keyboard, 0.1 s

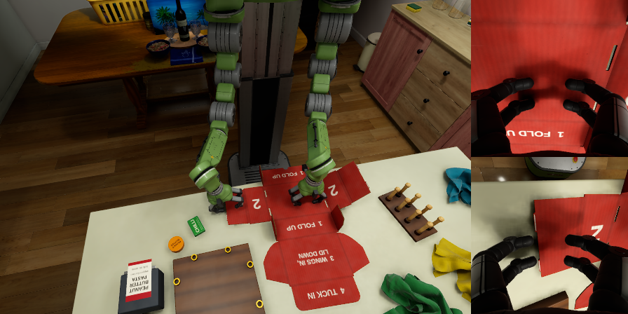R -47 908 459, 29 96 4, 95 -29 13, 44, tips 18 -30 131, 18 30 131, -18 30 130, -18 -29 130. L 262 928 488, -1 100 -1, 99 1 14, 44, tips 18 29 130, 18 -30 130, -18 -30 130, -18 30 130. Base. Camera 929, -2 79 61, 100 3 0

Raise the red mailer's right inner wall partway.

R> f1 L> z4
